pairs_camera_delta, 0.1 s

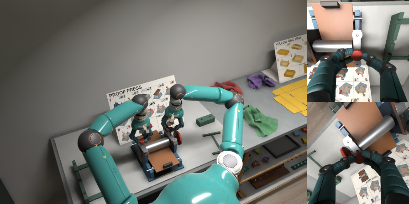R 91 135 1398, -8 77 63, -98 -18 9, 17, tips 0 -15 142, 12 16 145, -12 22 146. L -58 185 1354, 0 78 62, -92 24 -30, 18, tips 0 18 144, 12 -17 146, -12 -18 146. Base. Camera 1177, 0 -78 -63

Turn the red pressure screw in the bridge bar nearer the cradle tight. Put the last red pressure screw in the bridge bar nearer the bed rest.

R: position x=+1 y=-3 z=-1 rotation rx=-0.3 ry=+0.3 rz=-0.3 grip=-15 thumb thumb_x=+0 thumb_y=+23 thumb_z=-11 index index_x=+0 index_y=-19 index_z=-8 middle middle_x=+0 middle_y=-24 middle_z=-9 | L: position x=+0 y=+0 z=+0 rotation rx=-0.1 ry=+0.0 rz=+0.1 grip=-15 thumb thumb_x=+0 thumb_y=-27 thumb_z=-14 index index_x=+0 index_y=+22 index_z=-9 middle middle_x=+0 middle_y=+22 middle_z=-9 | base forward=+0 left=+0 turn_left=+0.0
